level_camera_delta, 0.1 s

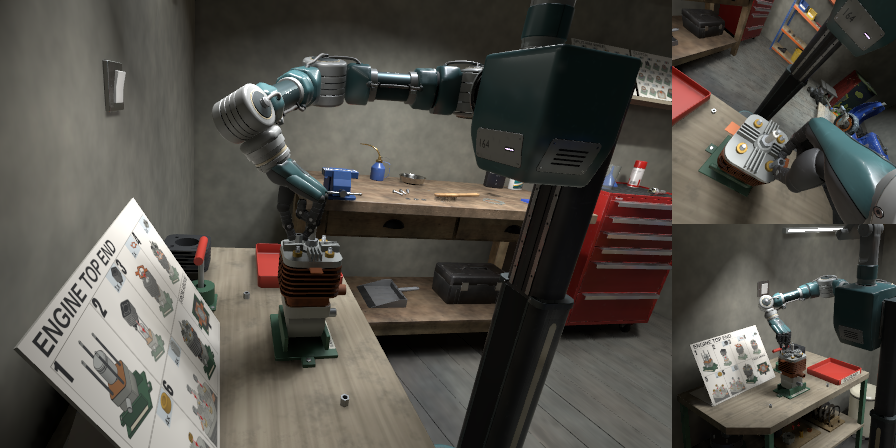R -37 229 639, 0 100 1, 97 0 23, 2, tips 15 34 124, 16 57 125, 7 45 62, -10 42 56, -22 41 51. Base. Camera 1265, 4 30 95, 99 -12 0

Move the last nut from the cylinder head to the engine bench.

R494496501500503500498t501513496i502487495m500500500r500500500l501499500 B500500500
